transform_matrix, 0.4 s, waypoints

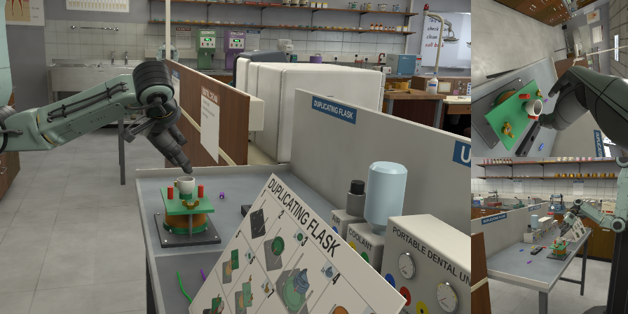R 330 -293 171, 41 -37 -83, 68 74 0, 31, tips 19 22 148, 19 91 150, 8 53 89, -13 48 79. Base. Camera -638 -717 465, 93 28 -25, 29 -96 3
matrix: -0.615 0.675 0.407 0.330 0.563 0.738 -0.373 -0.293 -0.552 0.000 -0.834 0.171; gripper: 0.031; thumb: 0.019 0.022 0.148; index: 0.019 0.091 0.150; middle: 0.008 0.053 0.089; ring: -0.013 0.048 0.079
base: 0.000 0.000 0.000

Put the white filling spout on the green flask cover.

matrix: -0.665 0.622 0.413 0.326 0.526 0.783 -0.332 -0.288 -0.530 -0.003 -0.848 0.184; thumb: 0.019 0.021 0.148
base: 0.000 0.000 0.001
